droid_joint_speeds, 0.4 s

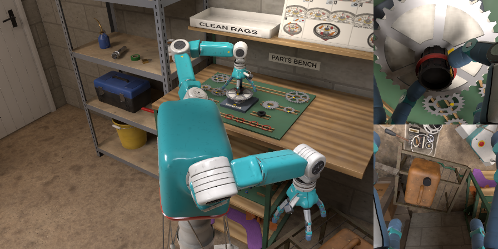R joints 21 140 -7 127 -42 73 115, 294 -384 1002, 0 0 -100, 0 100 0, 126, tips 0 -73 123, 72 0 123, 0 72 123, -72 0 123. L joints 72 120 -64 116 -67 88 -96, 311 517 955, -1 0 -100, -36 -93 0, 35, tips 0 25 111, 79 0 120, 0 -24 111, -85 0 117. Torso joints 325. Base. Camera -39 -1076 1824, 3 84 -55, 99 -9 -7

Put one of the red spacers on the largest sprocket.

[0.00, 0.00, 0.00, 0.00, 0.00, 0.00, 0.00, 0.00, 0.000, 0.000, 0.000, 0.000, 0.000, 0.000, 0.000, 0.000, 0.000, 0.000, 0.000, 0.000, -0.07, 0.00, -0.07, 0.05, -0.05, -0.14, 0.01, 0.84, 0.000, 0.000, 0.000, 0.000, 0.000, 0.000, 0.000, 0.000, 0.000, 0.000, 0.000, 0.000, 0.000, 0.000, 0.000, 0.000]
